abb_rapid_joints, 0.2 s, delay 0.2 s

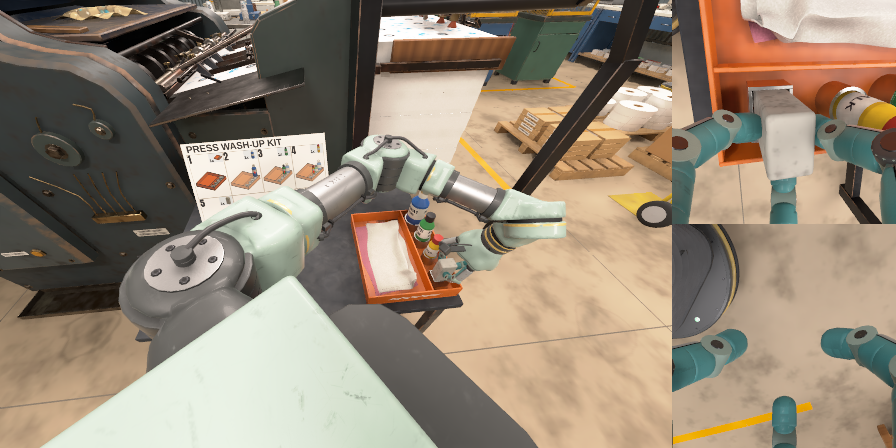R joints 123 79 -114 139 -117 112 -73, 302 -354 202, 0 -1 -100, 8 -100 1, 55, tips 0 -35 146, 31 18 146, -31 18 146. L joints 83 17 -93 91 -144 124 116, 501 99 84, 0 27 -96, 8 96 27, 26, tips 0 22 146, 20 -11 147, -15 -9 146. Torso joints 263. Base. Head 49 48. Camera 77 57 597, 44 50 -75, 75 -66 0
T_ROB_R: MoveAbsJ [122.5,79.3,-113.5,138.9,-117.2,112.0,-72.9], vmax, fine, tool0;
T_ROB_R: g_MoveTo 55.2;
T_ROB_R: Set_thumb [0.0,-35.4,146.3];
T_ROB_R: Set_index [31.2,17.7,146.4];
T_ROB_R: Set_middle [-30.6,18.0,146.2];
T_ROB_L: MoveAbsJ [83.0,17.0,-93.3,91.0,-144.4,124.2,116.3], vmax, fine, tool0;
T_ROB_L: g_MoveTo 26.2;
T_ROB_L: Set_thumb [0.0,22.3,146.0];
T_ROB_L: Set_index [20.2,-11.5,146.6];
T_ROB_L: Set_middle [-15.2,-9.2,146.0];
Set_torso [262.9];
Set_base [0.0,0.0,0.0];
Set_head [48.9,48.1];

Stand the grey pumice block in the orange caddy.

T_ROB_R: g_MoveTo 55.0;
T_ROB_R: Set_thumb [0.0,-35.8,146.3];
T_ROB_R: Set_index [31.8,18.3,146.4];
T_ROB_R: Set_middle [-30.5,18.0,146.2];
T_ROB_L: MoveAbsJ [81.8,16.9,-93.5,90.6,-145.0,123.2,116.8], vmax, fine, tool0;
T_ROB_L: g_MoveTo 11.2;
T_ROB_L: Set_thumb [1.0,6.6,139.3];
T_ROB_L: Set_index [-0.9,6.6,131.6];
T_ROB_L: Set_middle [-4.3,-3.1,140.9];
Set_base [0.1,0.0,0.0];
